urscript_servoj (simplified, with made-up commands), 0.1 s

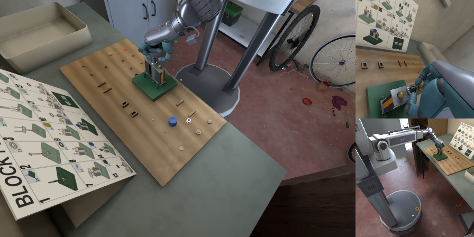R joints -6 81 59 -41 -66 79, 661 -43 933, 7 -6 -100, 50 -86 9, 5, tips 18 30 104, 18 66 105, 7 34 79, -8 30 71, -17 31 61. Torso joints 704. Base. Camera 1009 247 1325, -46 -21 -86, -57 81 11
servoj([-0.1060, 1.4185, 0.059, -0.7165, -1.1582, 1.3736])
rq_move(241)
set_thumb([0.018, 0.030, 0.104])
set_index([0.018, 0.066, 0.105])
set_middle([0.007, 0.034, 0.079])
set_ring([-0.008, 0.030, 0.071])
set_little([-0.017, 0.031, 0.061])
set_torso([0.704])
set_base([0.000, 0.000, 0.0000])

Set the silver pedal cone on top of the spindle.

servoj([-0.1059, 1.4206, 0.059, -0.7160, -1.1597, 1.3720])
set_thumb([0.018, 0.031, 0.104])
set_index([0.018, 0.065, 0.104])
set_middle([0.007, 0.035, 0.082])
set_ring([-0.009, 0.031, 0.077])
set_little([-0.018, 0.032, 0.068])
